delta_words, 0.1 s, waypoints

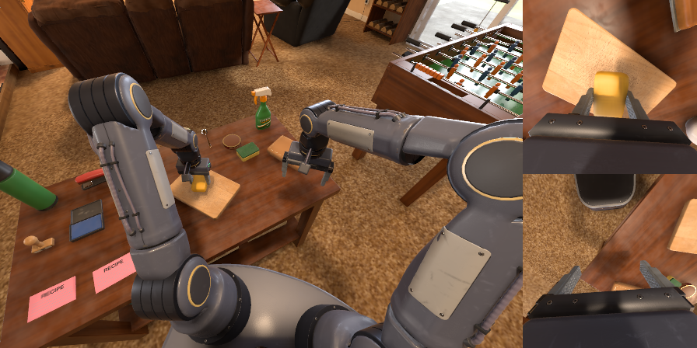R 131 530 380, 0 100 0, -96 0 28, 110. L -244 695 477, 0 100 0, -100 0 4, 56. Camera 766, 0 80 59, 100 0 0

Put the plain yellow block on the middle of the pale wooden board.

R left 1 near 1 tipaway 0 L right 1 down 23 tipaway 0 close 6
